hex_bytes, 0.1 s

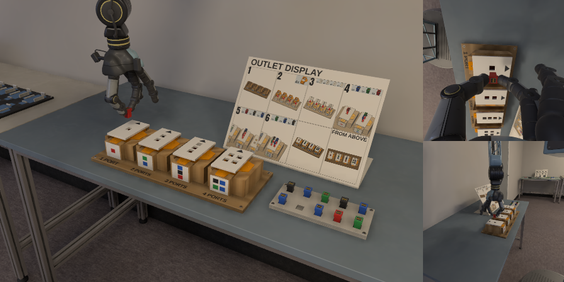R -244 426 1050, 2 100 4, 49 -5 87, 15, tips 0 -21 175, 30 94 176, 0 17 177, -30 95 176. Camera 577, 1 46 89, 100 -1 0

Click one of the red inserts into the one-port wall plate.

80B7F987A800800800FF0800800800800800800800800800800800800
